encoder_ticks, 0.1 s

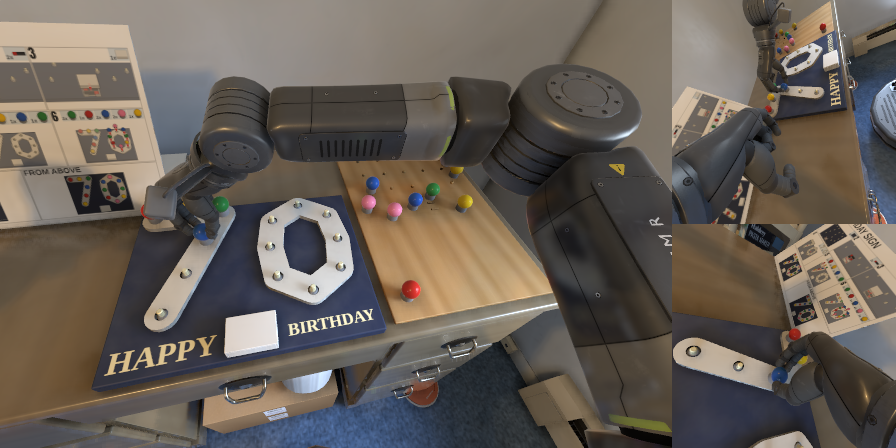R joints 121 16 -98 94 86 -51 29, 544 89 61, 0 0 -100, 58 81 0, 20, tips 15 28 125, 24 63 125, 6 64 126, -10 43 56, -22 42 51. L joints 99 82 -55 108 118 -85 -31, 440 343 153, 0 0 -100, -47 88 0, 32, tips 16 -15 108, 16 -79 109, 6 -44 74, -10 -40 66, -21 -39 59. Torso joints 109. Base. Head -15 33. Camera 225 -21 410, 62 -22 -75, -25 -97 8
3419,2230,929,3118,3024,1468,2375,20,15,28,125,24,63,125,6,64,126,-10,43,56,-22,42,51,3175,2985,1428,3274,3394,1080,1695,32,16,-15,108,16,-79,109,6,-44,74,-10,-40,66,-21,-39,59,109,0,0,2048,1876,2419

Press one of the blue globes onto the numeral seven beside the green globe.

3420,2230,930,3117,3025,1467,2375,6,16,28,125,25,63,125,7,64,125,-10,43,55,-21,42,51,3174,2985,1427,3274,3394,1080,1695,32,16,-14,109,16,-80,109,6,-44,74,-10,-40,66,-21,-39,59,109,0,0,2048,1877,2418
